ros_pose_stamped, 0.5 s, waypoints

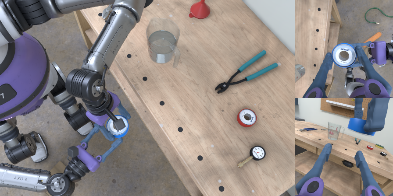R 478 258 105, -31 95 0, 95 31 0, 67. L 494 288 189, 29 13 -95, 40 -92 0, 63. Camera 743 234 984, -32 20 -93, 53 85 0
right_pose: {position: {x: 0.4778, y: 0.2584, z: 0.1050}, orientation: {x: -0.415, y: -0.571, z: -0.415, w: 0.574}}
right_gripper: {position: 0.0669}
left_pose: {position: {x: 0.4938, y: 0.2884, z: 0.1885}, orientation: {x: -0.966, y: -0.202, z: -0.159, w: 0.033}}
left_gripper: {position: 0.0631}

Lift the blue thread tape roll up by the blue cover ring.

right_pose: {position: {x: 0.4757, y: 0.2646, z: 0.1051}, orientation: {x: -0.416, y: -0.571, z: -0.415, w: 0.573}}
left_pose: {position: {x: 0.4781, y: 0.2579, z: 0.1888}, orientation: {x: -0.967, y: -0.199, z: -0.158, w: 0.032}}
left_gripper: {position: 0.0503}
